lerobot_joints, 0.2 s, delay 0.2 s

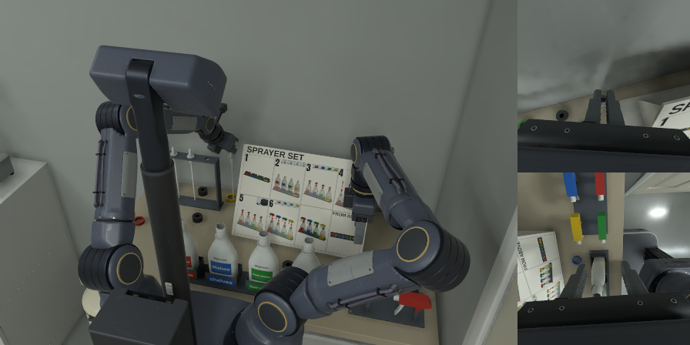R joints -68 -26 -54 113 -40 90 108, 299 -330 1136, 0 0 -100, -100 -4 0, 52. L joints -11 42 -3 78 -17 24 -4, 687 109 1067, 60 -22 -77, -34 -94 0, 8. Torso joints 572. Base. Camera -577 -304 1891, 80 20 -57, 24 -97 -1
{"right_j1.pos": -67.6, "right_j2.pos": -26.2, "right_j3.pos": -54.3, "right_j4.pos": 113.2, "right_j5.pos": -40.2, "right_j6.pos": 89.9, "right_j7.pos": 107.5, "right_grip.pos": 47, "left_j1.pos": -11.4, "left_j2.pos": 42.0, "left_j3.pos": -3.4, "left_j4.pos": 78.1, "left_j5.pos": -16.8, "left_j6.pos": 24.4, "left_j7.pos": -4.0, "left_grip.pos": 7, "t1.pos": 571.6, "forward.pos": 0.0, "left.pos": 0.0, "turn_left.pos": 0.0}

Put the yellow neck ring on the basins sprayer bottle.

{"right_j1.pos": -67.6, "right_j2.pos": -26.2, "right_j3.pos": -54.3, "right_j4.pos": 113.2, "right_j5.pos": -40.2, "right_j6.pos": 89.9, "right_j7.pos": 107.5, "right_grip.pos": 47, "left_j1.pos": -16.3, "left_j2.pos": 35.2, "left_j3.pos": -7.5, "left_j4.pos": 91.0, "left_j5.pos": -18.5, "left_j6.pos": 18.9, "left_j7.pos": 0.4, "left_grip.pos": 0, "t1.pos": 571.6, "forward.pos": 0.1, "left.pos": 0.1, "turn_left.pos": 0.0}
